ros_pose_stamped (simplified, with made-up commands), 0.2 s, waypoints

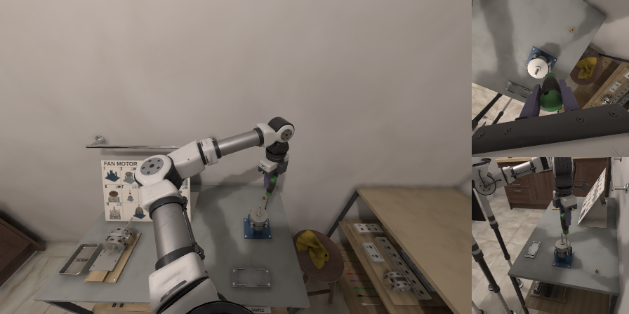R 651 -253 276, 0 0 -100, 44 -90 0, 33. Base. Camera 256 -20 713, 79 -19 -58, -23 -97 0
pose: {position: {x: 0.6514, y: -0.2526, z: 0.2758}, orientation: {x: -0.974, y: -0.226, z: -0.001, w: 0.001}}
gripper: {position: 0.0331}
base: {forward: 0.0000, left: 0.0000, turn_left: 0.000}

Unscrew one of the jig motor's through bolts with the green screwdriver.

pose: {position: {x: 0.6505, y: -0.2521, z: 0.2761}, orientation: {x: -0.999, y: 0.043, z: 0.002, w: 0.003}}
gripper: {position: 0.0237}
